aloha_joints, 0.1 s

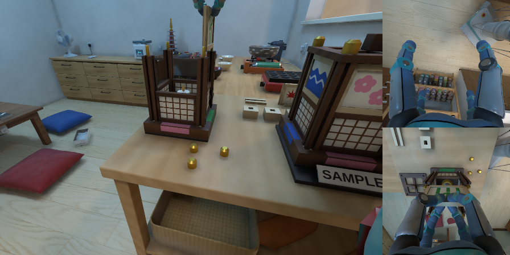R joints 92 83 -71 106 107 -96 -36, 433 -356 262, 0 -1 -100, 16 99 -1, 11, tips 0 -12 122, 12 0 122, 0 12 122, -12 0 122. L joints 111 102 -81 115 -62 103 -51, 338 407 332, 0 0 -100, 0 -100 0, 126, tips 0 73 123, 73 0 123, 0 -73 123, -73 0 123. Torso joints 393. Base. Head -41 30. Camera 146 -59 229, 66 -57 -50, -65 -76 0
[1.934, 1.780, -1.419, 2.014, -1.076, 1.800, -0.889, 1.00, 0.000, 0.073, 0.123, 0.073, 0.000, 0.123, 0.000, -0.073, 0.123, -0.073, 0.000, 0.123, 1.605, 1.445, -1.242, 1.846, 1.870, -1.680, -0.636, 0.09, 0.000, -0.012, 0.122, 0.012, 0.000, 0.122, 0.000, 0.012, 0.122, -0.012, 0.000, 0.122, 0.393, 0.000, 0.000, 0.000, -0.711, 0.522]

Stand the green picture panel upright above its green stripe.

[1.934, 1.780, -1.419, 2.014, -1.076, 1.800, -0.889, 1.00, 0.000, 0.073, 0.123, 0.073, 0.000, 0.123, 0.000, -0.073, 0.123, -0.073, 0.000, 0.123, 1.594, 1.446, -1.244, 1.856, 1.863, -1.668, -0.633, 0.00, 0.000, 0.005, 0.111, -0.014, 0.000, 0.104, 0.000, -0.012, 0.106, 0.014, 0.000, 0.104, 0.393, 0.000, 0.000, 0.000, -0.710, 0.522]
